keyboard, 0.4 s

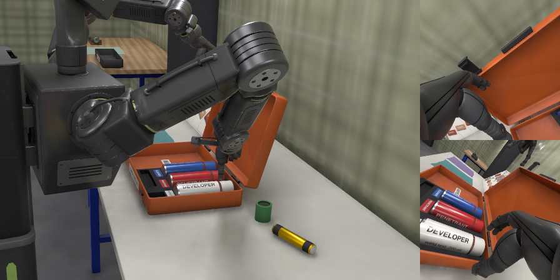R 56 487 1215, -2 97 24, 8 -23 97, 63, tips 12 1 105, 20 77 105, 5 77 105, -8 34 54, -18 33 50. L 6 302 1525, 0 100 0, -89 0 -45, 81, tips 13 11 103, 20 -89 104, 5 -90 105, -8 -33 56, -18 -32 50. Base. Camera 607, 2 32 95, 100 -5 0

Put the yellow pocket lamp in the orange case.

R> d38 r6 s39 i3 e13 j3
